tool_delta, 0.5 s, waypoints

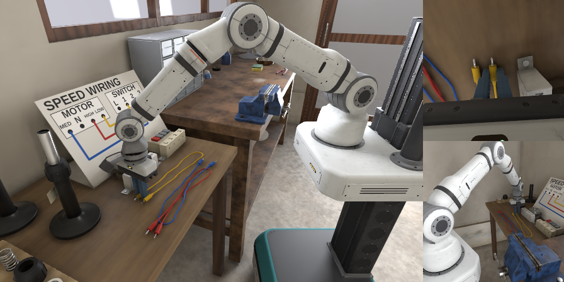R -212 502 578, -1 100 -1, -85 0 52, 11. Camera 514, 0 49 87, 100 0 0

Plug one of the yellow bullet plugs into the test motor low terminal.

R493502436500500541489
